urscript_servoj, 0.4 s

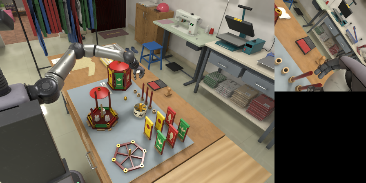R joints 116 42 -92 80 -90 51 136, 135 -718 238, -2 6 -100, 7 -100 -6, 26, tips 13 20 104, 20 58 105, 6 59 105, -9 34 55. Torso joints 831. Base. Camera -695 -153 931, 64 -44 -63, -53 -85 5
servoj([2.0265, 0.7270, -1.6100, 1.3955, -1.5665, 0.8954, 2.3756])
rq_move(173)
set_thumb([0.013, 0.020, 0.104])
set_index([0.020, 0.058, 0.105])
set_middle([0.006, 0.059, 0.105])
set_ring([-0.009, 0.034, 0.055])
set_torso([0.831])
set_base([0.000, 0.000, 0.0000])

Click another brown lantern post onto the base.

servoj([1.8810, 0.9422, -1.4764, 1.0630, -1.6162, 0.8089, 2.6073])
set_base([0.000, 0.000, -0.0001])
